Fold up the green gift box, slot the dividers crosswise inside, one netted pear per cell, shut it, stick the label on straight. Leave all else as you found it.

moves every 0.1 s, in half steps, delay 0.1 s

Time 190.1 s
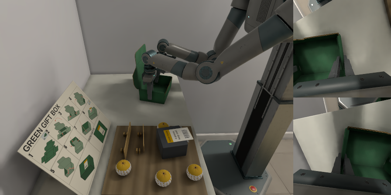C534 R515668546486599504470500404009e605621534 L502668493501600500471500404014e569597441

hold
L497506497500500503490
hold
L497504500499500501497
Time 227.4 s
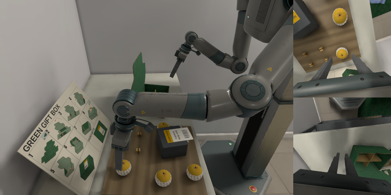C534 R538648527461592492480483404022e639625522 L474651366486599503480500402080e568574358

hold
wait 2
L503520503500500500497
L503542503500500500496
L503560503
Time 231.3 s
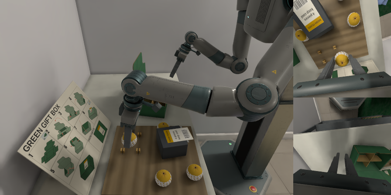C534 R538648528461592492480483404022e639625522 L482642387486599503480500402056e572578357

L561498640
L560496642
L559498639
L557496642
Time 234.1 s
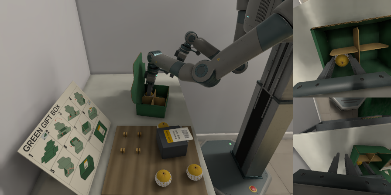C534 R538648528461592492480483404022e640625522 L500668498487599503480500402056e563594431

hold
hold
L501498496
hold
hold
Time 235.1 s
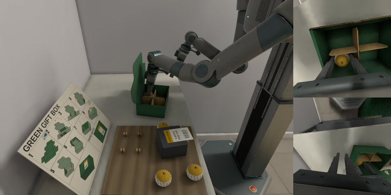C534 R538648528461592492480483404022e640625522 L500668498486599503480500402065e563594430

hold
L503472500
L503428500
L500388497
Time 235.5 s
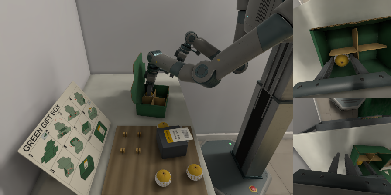C534 R538648528461592492480483404022e639625522 L500665498487599503480501402065e563594429

L502368491
L504384466
L508418429e484490428
L510456392499500499514e497502400
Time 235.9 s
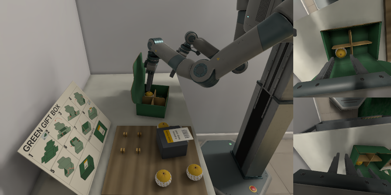C534 R538648528461592492480483404022e639625522 L501647494486599503480501402065e559591423

L513482365e511510379
L515496354e523512372
L517500349
L517500349
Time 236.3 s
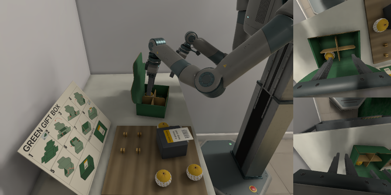C534 R538648528461592492480483404022e639625522 L502645472486599503480500402079e562593403

L517502349
L514500349
L517502349
L515502348
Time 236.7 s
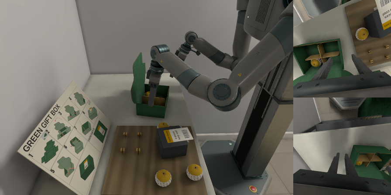C534 R538648528461592492480483404022e639625522 L504645448487599503480500402079e569593383

L517502349
L515502351
L515500351
L515500351
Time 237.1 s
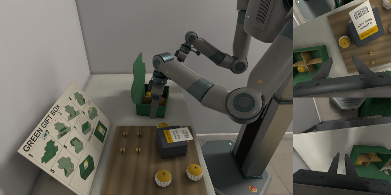C534 R538648528461592492480483404022e639625522 L507646424487599503480500402079e578590365

L515500351e557460397
L515500351
L515500351
L515500351
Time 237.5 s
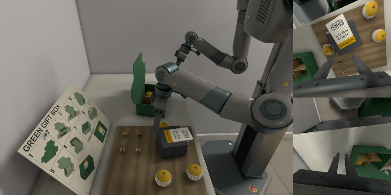C534 R538648528461592492480483404022e639625522 L509646400487599503480500402079e587584349

L515500351
L515500351
L514500352
L515510354
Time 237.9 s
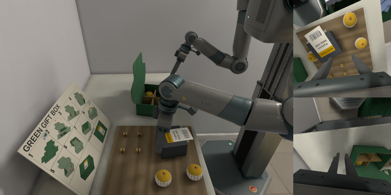C534 R538648527461592492480483404022e639625522 L511647376487599503480501402079e596577337

L514522355
L514526382
L508518423499500501500
hold
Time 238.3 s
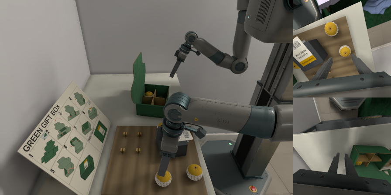C534 R538648527461592492480483404022e639625522 L512650356487599503480501402079e602572331

hold
hold
hold
hold
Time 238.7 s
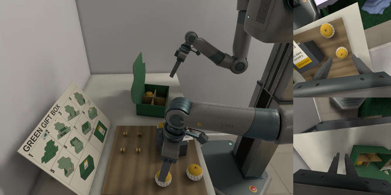C534 R538648528461592492480483404022e639625522 L512651354487599503480500402079e603572331

hold
L504498504
L503498506
hold
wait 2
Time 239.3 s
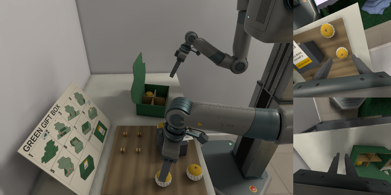C534 R538648528461592492480483404022e639625522 L512651355487599503480500402079e603572331

hold
L503518503500500500497
L504542501500500500496
L506560503
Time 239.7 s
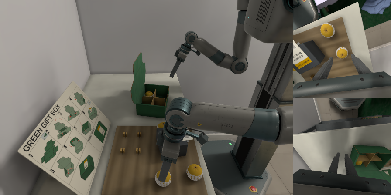C534 R538648528461592492480483404022e639625522 L512653355487599503480500402075e603573332

L504564501500500500497
L501560501
L503552503500500503497
L503534500499500501500
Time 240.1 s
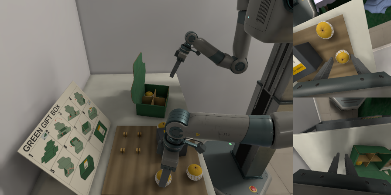C534 R538648528461592492480483404022e639625522 L513664355487599503480501402069e603577335

hold
L501504501
hold
hold
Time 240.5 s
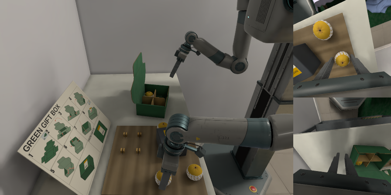C534 R538648528461592492480483404022e639625522 L513666355486599503480500402069e603579335

L501496501500500500497
L501496501500500500496
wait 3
L503498503500500500497
hold
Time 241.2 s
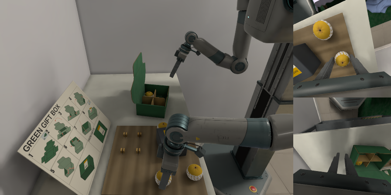C534 R538648528461592492480483404022e639625522 L513666355487599503480500402063e603578335

L503498503500500500497
hold
L501496501500500500497
hold
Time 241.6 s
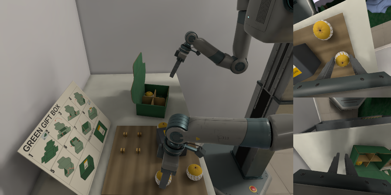C534 R538648528461592492480483404022e639625522 L513666355487599503480500402060e603578335

L501496501500500500497
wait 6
L500496503
hold
hold
hold
L501456501
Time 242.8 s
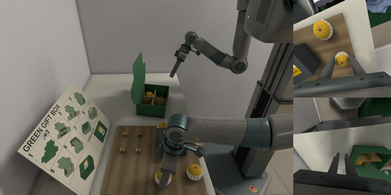C534 R538648528461592492480483404022e639625522 L513666355487599503480500402056e602579335

L501418501
L501382501
L503374508
L506392538
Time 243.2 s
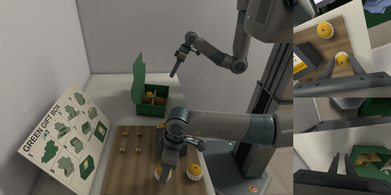C534 R538648527461592492480483404022e639625522 L512654355486599503480500402056e603573331

L506422573
L507456610
L507480634500500500500
L507492645
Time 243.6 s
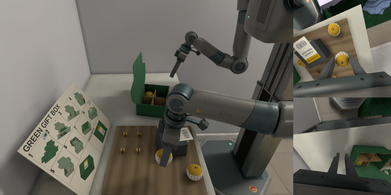C534 R538648528461592492480483404022e639625522 L513643366487599503480500402056e600573333

L509496652e453544554
L509496652
L509498652
L509498652
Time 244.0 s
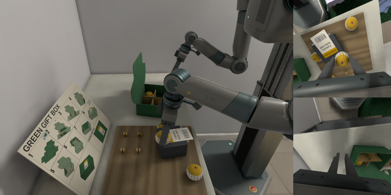C534 R538648528461592492480483404022e639625522 L514642389486599503480500402056e593580342

L510498654
L509496655
L508496654
L508498654
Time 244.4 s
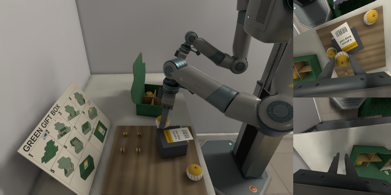C534 R538648528461592492480483404022e639625522 L515642414486599503480500402056e584588356

L509498652
L509498652
L509496652
L509498652
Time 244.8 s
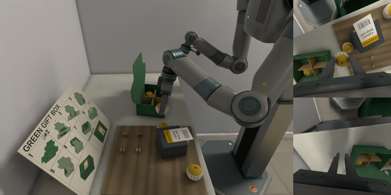C534 R538648528461592492480483404022e639625522 L516643438486599503480500402056e576594373

L510498654
L509496652
L509496652e463508626
L509496652e464502627
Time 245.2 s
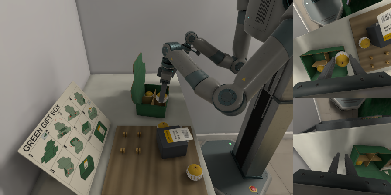C534 R538648528461592492480483404022e639625522 L517643462487599503480500402056e570598393

L509500650
L509506641
L508518627
L508546589
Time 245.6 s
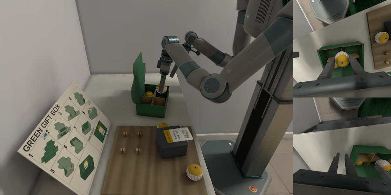C534 R538648528461592492480483404022e639625522 L518643483487599503480500402056e566598409

L505574551
L505596518
L503602503
L501594499
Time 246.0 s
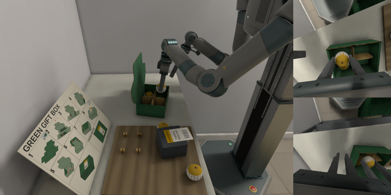C534 R538648528461592492480483404022e639625522 L519655495487599502480500402056e569601419

L503578497
L501550499
hold
hold
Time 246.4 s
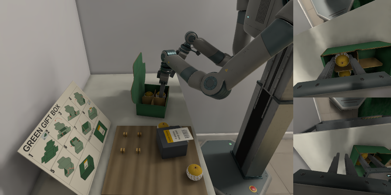C534 R538648528461592492480483404022e639625522 L519667494487599503480500402056e572603420

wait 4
L501498499
L503498497
hold
hold
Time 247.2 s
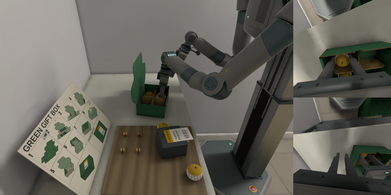C534 R538648528461592492480483404022e639625522 L519668494486599503480500402056e572603419

L501498499
hold
hold
L503498500500500500510
hold
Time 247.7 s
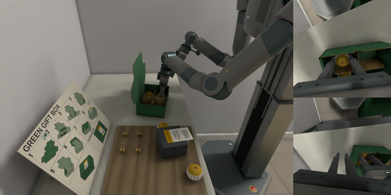C534 R538648528461592492480483404022e639625522 L519668494486599503480500402066e572603419

L503498500
hold
L501472499e488490495
L501426499e476480491
L501386496e466472487
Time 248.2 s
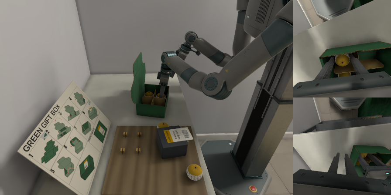C534 R538648528461592492480483404022e639625522 L519665494486599503480500402066e571602419

L502368489
L507384463
L515420424
L522458387500500500515
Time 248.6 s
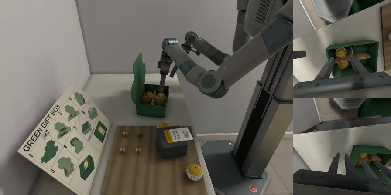C534 R538648528461592492480483404022e639625522 L520646490486599503480500402066e567599414

L527484362
L531496349
L531500346e544498361
L531502346e548490359
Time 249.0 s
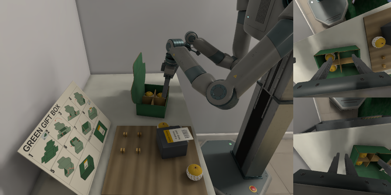C534 R538648528461592492480483404022e639625522 L524644467486599504480501402081e573600393

L531502349
L531502349
L531502349
L531502349
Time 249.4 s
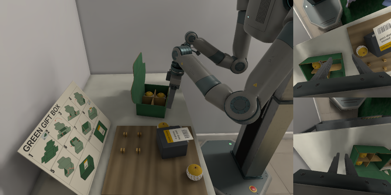C534 R538648528461592492480483404022e639625522 L528645443486599504480501402081e582598371

L531502349
L531502349
L531502349
L529500347
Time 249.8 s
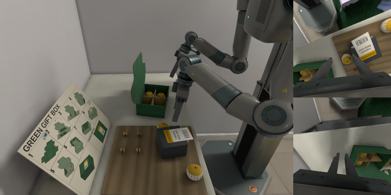C534 R538648528461592492480483404022e639625522 L533646419486599504480501402081e595591351

L531500349
L531500349
L531500349
L529500350
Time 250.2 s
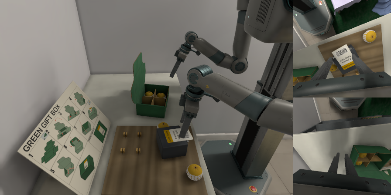C534 R538648527461592492480483404022e639625522 L537646394486599504480501402081e608579334

L529502350
L528510352
L528522352
L525526379
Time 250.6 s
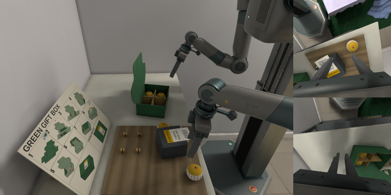C534 R538648528461592492480483404022e639625522 L541648370486599504480501402081e620565322

L517518423
hold
hold
hold
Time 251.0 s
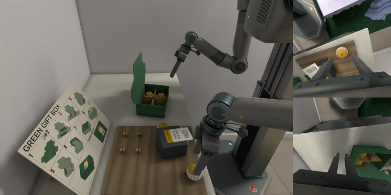C534 R538648528461592492480483404022e639625522 L543651360486599504480501402081e624559319

hold
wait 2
L503498503
L503498506
hold
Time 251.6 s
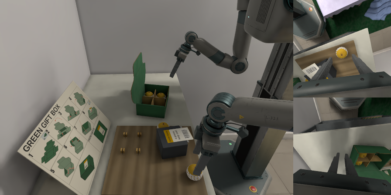C534 R538648527461592492480483403022e639625522 L543651360486599503480501402081e624559319

hold
hold
hold
L503520500499500499497
L504542501
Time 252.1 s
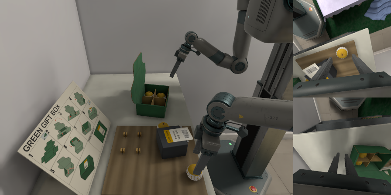C534 R538648528461592492480483404022e639625522 L543651361486599503480501402081e624560319

L504562501
L503566500499500501497e495534517
L501562501
L501552501499500501497
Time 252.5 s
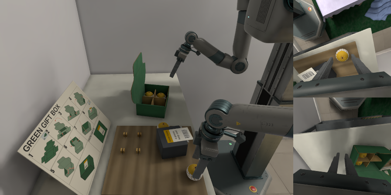C534 R538648528461592492480483404022e639625522 L544660361487599503480500402075e623565322

L503534503
L501516501500500500497
L501504501
hold
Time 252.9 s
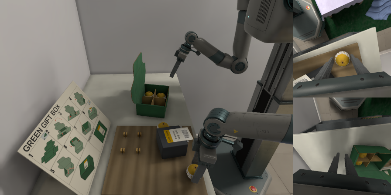C534 R538648528461592492480483404022e639625522 L544666361487599503480500402069e623568323

hold
L501498501499500501497
L501498501499500501496
hold
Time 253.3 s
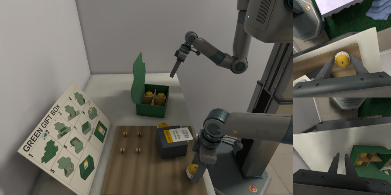C534 R538648528461592492480483404022e639625522 L544666361487599503480500402065e623568323

L501498501500500500497
hold
L501496501500500500497
hold
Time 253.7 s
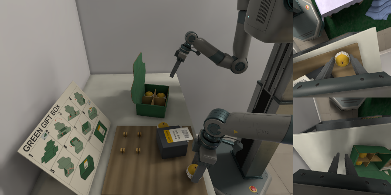C534 R538648528461592492480483404022e639625522 L544666360486599503480500402059e623568323

L503496503500500500497
hold
hold
hold
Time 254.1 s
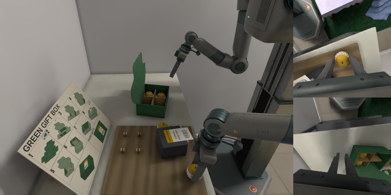C534 R538648528461592492480483404022e639625522 L544666361487599503480500402058e623568323

hold
L501460501
L501422501
L500386500
L499376507
L490394532
